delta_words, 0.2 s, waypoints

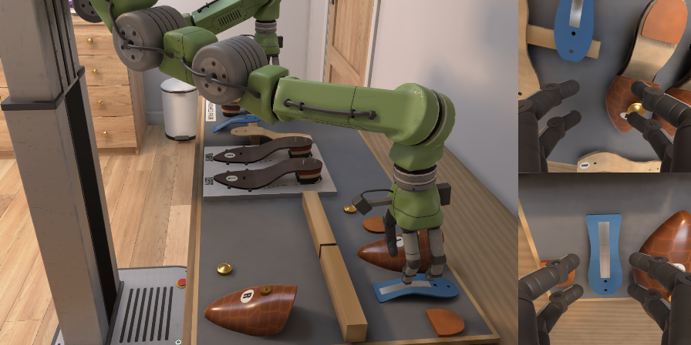R 248 489 603, 14 99 2, -9 -1 100, 49, tips 19 -32 146, 18 33 146, -18 33 147, -18 -32 147. L 21 440 1342, 0 100 0, -28 0 96, 51, tips 19 34 147, 18 -33 147, -18 -33 147, -18 34 147. Base. Camera 565, 0 48 88, 100 -1 0

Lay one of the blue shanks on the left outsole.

R right 2 down 21 near 1 tipaway 0 open 1t500500500i500500500m500500500r500500500 L right 0 open 1t500500500i500500500m500500500r500500500 B500500500
